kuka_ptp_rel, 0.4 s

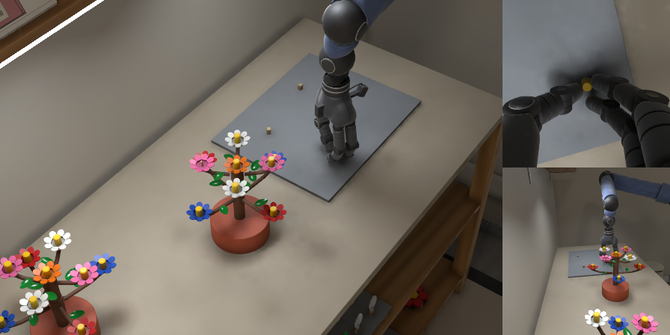R joints 113 40 -122 117 -67 9 24, 670 -208 36, -2 2 -100, -77 64 3, 6, tips 0 -16 177, 15 15 179, -15 10 178. Torso joints 551. Base. Camera 306 1153 1390, 27 -65 -71, -93 -36 -3

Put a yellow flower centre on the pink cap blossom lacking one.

PTP_REL {A1 0.46, A2 0.08, A3 0.28, A4 0.13, A5 -0.38, A6 0.50, A7 0.08}
GRIP(0.0)
SET_thumb({thumb_x 0.0, thumb_y 1.8, thumb_z -0.3})
SET_index({index_x 0.0, index_y -2.3, index_z -0.5})
SET_middle({middle_x 0.0, middle_y 0.1, middle_z -0.9})
